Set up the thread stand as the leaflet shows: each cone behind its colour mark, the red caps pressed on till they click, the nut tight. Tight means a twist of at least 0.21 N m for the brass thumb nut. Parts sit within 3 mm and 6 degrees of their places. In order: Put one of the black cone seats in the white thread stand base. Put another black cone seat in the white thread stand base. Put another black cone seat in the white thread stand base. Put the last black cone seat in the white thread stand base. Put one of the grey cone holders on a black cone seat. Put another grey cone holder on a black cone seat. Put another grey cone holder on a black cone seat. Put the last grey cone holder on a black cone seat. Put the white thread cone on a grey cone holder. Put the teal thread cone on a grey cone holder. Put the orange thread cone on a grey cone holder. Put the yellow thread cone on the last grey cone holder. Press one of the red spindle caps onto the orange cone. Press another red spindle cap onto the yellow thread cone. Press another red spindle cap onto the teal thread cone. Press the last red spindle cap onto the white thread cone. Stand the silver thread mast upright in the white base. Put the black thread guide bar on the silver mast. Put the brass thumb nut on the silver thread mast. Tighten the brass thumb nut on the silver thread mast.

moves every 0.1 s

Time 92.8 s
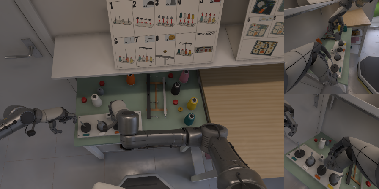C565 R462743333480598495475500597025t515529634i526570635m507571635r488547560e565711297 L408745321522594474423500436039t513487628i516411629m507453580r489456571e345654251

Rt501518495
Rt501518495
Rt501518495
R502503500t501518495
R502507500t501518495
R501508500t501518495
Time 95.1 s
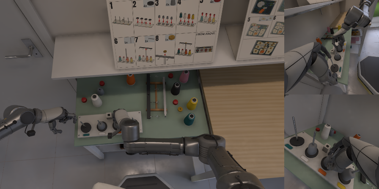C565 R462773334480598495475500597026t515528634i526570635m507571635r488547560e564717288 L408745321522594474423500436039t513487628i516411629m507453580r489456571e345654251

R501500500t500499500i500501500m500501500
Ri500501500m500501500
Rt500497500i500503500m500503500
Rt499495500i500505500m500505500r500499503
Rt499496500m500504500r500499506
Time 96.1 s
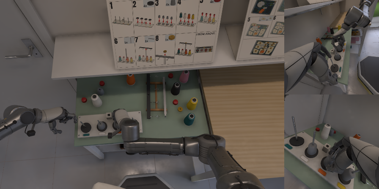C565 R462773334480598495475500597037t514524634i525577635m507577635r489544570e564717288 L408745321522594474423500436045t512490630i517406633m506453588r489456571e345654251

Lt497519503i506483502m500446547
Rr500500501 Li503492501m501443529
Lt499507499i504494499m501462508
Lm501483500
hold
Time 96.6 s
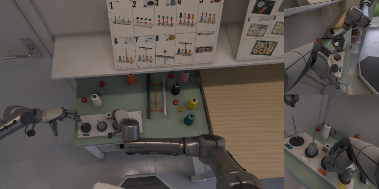C565 R462773334480598495475500597037t514524634i525577635m507577635r489544571e564717288 L408745321522594474423500436104t509510633i525389635m506390635r489456571e345654251

R501498499 L502498500t500499500i501503500m500503500
R501490499 L508498506500497501500t501495501i500507501m500508500
R501481499 L515498513501492502500t501492501i500509501m500511500
R505470500500499500500e507491512 L522500522501488502500t502490500i500510500m500510500
R511463501499497501500e515487516 L528501529502485502500t502490500i500510500m500510500
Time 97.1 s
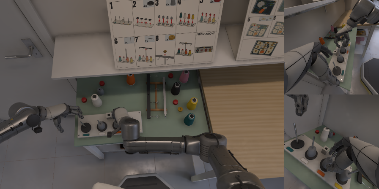C565 R463766334480598495475499597037t514524634i525577635m507577635r489544571e566715290 L414745327523594476430499429086t510502634i525399636m507399635r489456571e346656255

R522463503499495502500e528485515 L532503531502483502500t502490500i500510500m500511500
R534467504498494503500e541482512 L533504531503482502500t502490500i500510500m500511500
R543473502498493503500e549479507 L532506530503481503500t502489500i500511500m500511500
R547478500498492503500e553477502 L530507529503481503500t502489500i500511500m500511500
R548484498497492504500e555476497 L527508528503481503500t502489500i500505500m500505500
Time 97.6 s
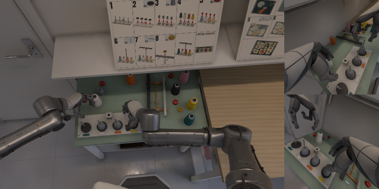C565 R478750335476597491465500594037t514524634i525577635m507577635r489544571e589706294 L429748343525596485454498411057t512487634i525414636m507415635r489456571e355675261

R549487496497493504500e555474493 L525509527503481504500t501497500i500505500m500504500
R550490494498494503500e553471490 L523510526503482504500t500498500
R551492493498494502500 L520511525503482504500t500501500i500501500m500501500
R551494493498493502500 L517512523502482504500t500494499i500503499m500503499r500500499
R550495493499493502500 L514513522502482505500t500499500i500501500m500501500r500501500
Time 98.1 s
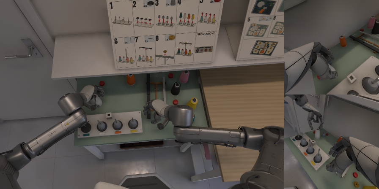C565 R507744332472595484452501588037t514524634i525577635m507577635r489544571e617690287 L442754359522598497489500401043t514480634i525420635m507421635r489456571e373698265

R548497495499494502500 L510513522502481505500i500501500
R544499496499495501500 L507513521501481505500t500495500i500503500m500502500r500500499
R534501497500495501500 L502512521500482506500t500499500i500499500m500499500r500499500
R522502498500496501500 L498512521500482506500i500499500
R511502498 L493513520499482506500r500500501
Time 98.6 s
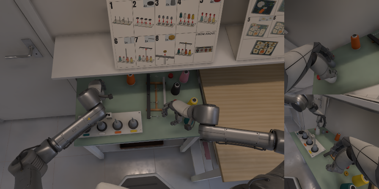C565 R527744330472594482444499583037t514524634i525577635m507577635r489544571e632675279 L444761372513599503523500403039t514477634i525421635m507421635r489456571e392709272

L490512520499483506500
L487512519498483506500
L484512519497483506500
L484512516497485505500
L487510512498488505500
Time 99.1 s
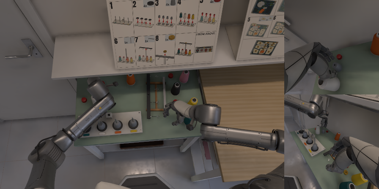C565 R528745330472594481444500583037t514524634i525577635m507577635r489544571e633674279 L437768382503600501551499414041t514478634i525421635m507420635r489457571e406710282

L492506506499493503500
hold
hold
L498500498
hold
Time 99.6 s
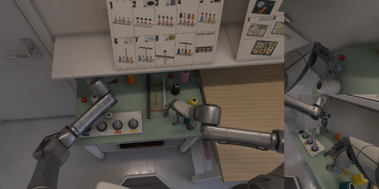C565 R528745330472594481444500583037t514524634i525577635m507577635r489544571e633674279 L435769384500600500556500417041t514478634i525421635m507420635r489457571e409710284

hold
hold
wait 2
R498500498
L498499499
R499499499
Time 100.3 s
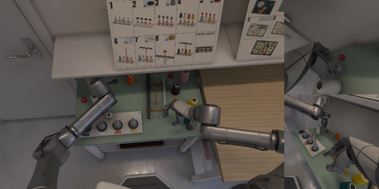C565 R528745330472594481444500583037t514524634i525577635m507577635r489544571e633675279 L435770384500600500556500417041t514478634i525421635m507420635r489457571e409710284

hold
R499499499 L500499499
L500504499
L499513499
L498519499t500497500i500504500m500503500
L499519499t501494500i500507500m500507500e506500502
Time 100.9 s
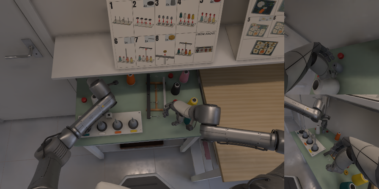C565 R528745330472594481444500583037t514524634i525577635m507577635r489544571e633675279 L435775384500600500556500417040t514477634i525422635m507421635r489457571e410710284

L500514499t501491500i500510500m500510500
L499506499t502490500i500505500m500511500
Lt501495501i500503500m500505500
Lt500499499i500503499m500501499
Lt500492497i499507498m500503497r500500498
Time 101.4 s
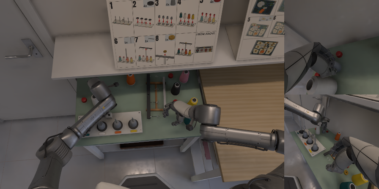C565 R528745330472594481444500583037t514524634i525577635m507577635r489544571e633675279 L435778384500600500556500417026t515472635i526429636m507429636r489457571e411710284

Lt501485496i499509498m500507497r500500497
Lt501483496i499509498r500500497
Lt501483496m500507498r500500497
Lt501483495i498510497r500500497
L500494498t501484495r500500497
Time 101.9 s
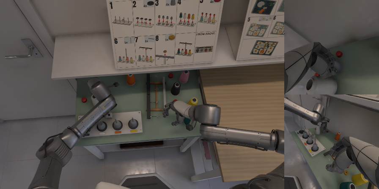C565 R528745330472594481444500583037t514524634i525577635m507577635r489544571e633675279 L435779384500600500556500417024t515471634i526430636m507430635r489456567e411710284

L502484497t501484495r500500497
L510474493502501500500t501484495r500499497
L520467484503502499500t501483495r500499497
L524464474502502499500t501483496r500499497e491505488
L521465465501502499500t501484496r500499498e489506484
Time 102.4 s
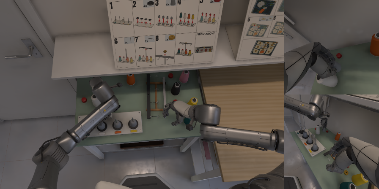C565 R528745330472594481444500583037t514524634i525577635m507577635r489544571e633675279 L442765378501600503555502416024t515471634i526430636m507430635r489455562e407712279

L512467459t501484496e487507480
L499470455498501500500t501483495r500498499e483506478
L487473454497500500500t501483495e479503476
L479476454496499500500t501483495e476501473
L473479455t501483495e474499471
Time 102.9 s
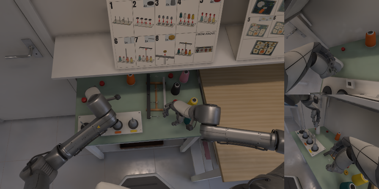C565 R528745330472594481444500583037t514524634i525577635m507577635r489544571e633675279 L440749354501600502554501416024t515471634i526430636m507431635r489453560e396715265

L468482457498499501500t501483495e472498469
L465485459498498501500t501483495e471495467
L464488461t501484495e471492465
L469494467499499501500t501484495e475492468
L477500476t501483496
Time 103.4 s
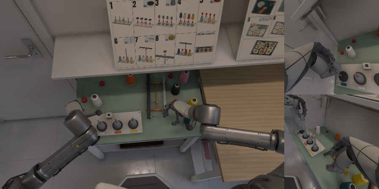C565 R528745329472594481444500583037t514524634i525577635m507577635r489544571e633675279 L423742333501600500556500417024t515471634i526430636m507431635r489453560e381712246

L486503486t501483496
Lt501483496
Lt501483495
Lt501483495
Lt501483495
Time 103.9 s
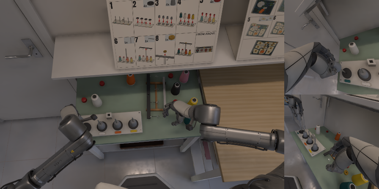C565 R528745330472594481444500583037t514524634i525577635m507577635r489544571e633675279 L419743330500600500556500417024t515471634i526430636m507430635r489453560e378711242

Lt501483495
Lt501483495
L500502499t501484495
L500506499t501484495
L500508499t501483495
L500508499t501483496
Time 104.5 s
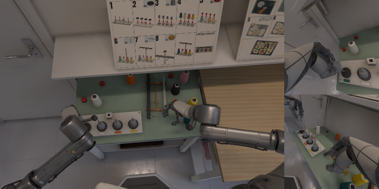C565 R528745330472594481444500583037t514524634i525577635m507577635r489544571e633675279 L419746330500600500556500417024t515471634i526430636m507431635r489453560e379712241

L500506499t501483496
Lt501483496
Lt501483495
Lt501483495
Lt501483495
L499505499t501483495
L499514499t501483495
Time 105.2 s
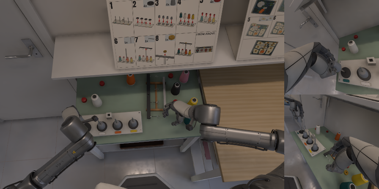C565 R528745330472594481444500583037t514524634i525577635m507577635r489544571e633675279 L419748330500600500556500417024t515471634i526430636m507430635r489453560e379712240

L500526499t501483495
L500536499t501484495e505504493
L500540499501500500500t501484495e505504493
L500538499t501483495e507506494
L500531498t502483496e507506496
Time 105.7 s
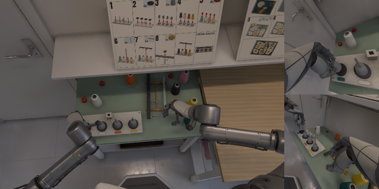C565 R528745330472594481444500583037t514524634i525577635m507577635r489544571e633675279 L419767330500600500556500417024t515471634i526430636m507431635r489453560e382715237

L499520499t501483496e505503498
L500511499t501492498i499505499m500504499e503502499
L500505499t500500499i500501500m500501500e502501500
Li500499500m500499500
Lt500500499
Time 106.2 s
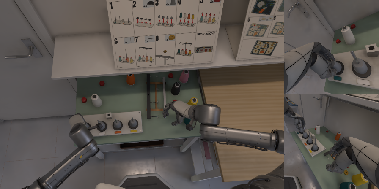C565 R528745330472594481444500583037t514524634i525577635m507577635r489544571e633675279 L419773330500600500556500417027t515473633i526429636m507430635r489453560e383716236

Lt500500501i500499500m500498500
Lt500501500i500499500
Lt499504500i500495500m500495500
Lm500496500
Lt500502500i500496500m500496500r500501502
L500494499m500498500r500502506
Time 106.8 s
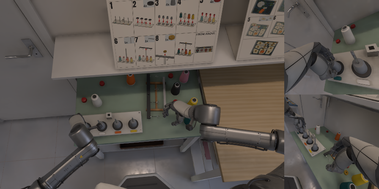C565 R528745330472594481444500583037t514524634i525577635m507577635r489544571e633675279 L419773330500600500556500417036t514477633i526424636m507424635r489453561e383716235

L500484499r500503507
L501472501501499500500t500503501i500496500m500496500r500502507
L503462503504498499500t499506501i500493500m500493500r500501505e496497506
L508464512507496497500t499507500i500493500m500492500e501500510
L514476524510495496500r500500502e512506516
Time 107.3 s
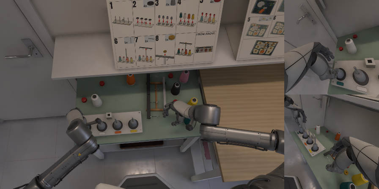C565 R528745329472594481444500583037t514524634i525577635m507577635r489544571e633675279 L422757334503600508560505420050t513482634i526416636m507416635r489456570e382715237

L516489536511495495500e519509521
L514497545512495495500e521508525
L511501549512496496500e522506527
L510503549512496498500e522505528
L510505541511497499500e520504524
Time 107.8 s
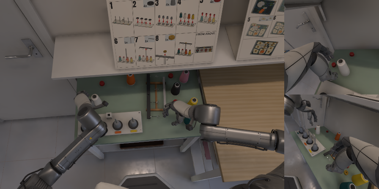C565 R528745330472594481444500583037t514524634i525577635m507577635r489544571e633675279 L429756358508596527566515427053t513484634i526415636m507415635r489456571e394719251

L508507528509498499500e516504516
L504506516506498499500
hold
L500500500
L500500499501500500500
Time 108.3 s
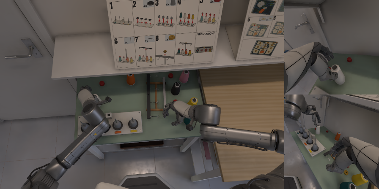C565 R528745330472594481444500583037t514524634i525577635m507577635r489544571e633675279 L431759367508593535569520430053t513484634i526415636m507415635r489456571e399720255

hold
hold
hold
L499506499
L500513499
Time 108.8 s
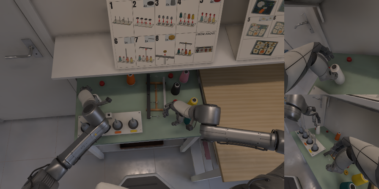C565 R528745330472594481444500583037t514524634i525577635m507577635r489544571e633675279 L431761367508593536569521430053t513484634i526415636m507415635r489456571e399720255

L500518499
L500519499t500498500i500503499m500502500
L500517499t501494500i500506499m500505500
L499513499t501491500i500509500m500508500e501499501
L499507499t502489500i500510500m500510500
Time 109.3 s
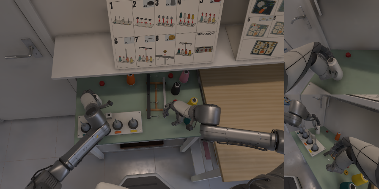C565 R528745330472594481444500583037t514524634i525577635m507577635r489544571e633675279 L431770367508593536569521430039t514477634i526422635m507421635r489456571e401722254

Lt500497500i500503500m500504500
Lt500496499i499501499m500501499r500500499
Lt500489498i499504499m499503498r500500497
Lt501485497i499507499m499506498
Lt501486497r500500497
Lt501484497i499510498m500508498r500500497
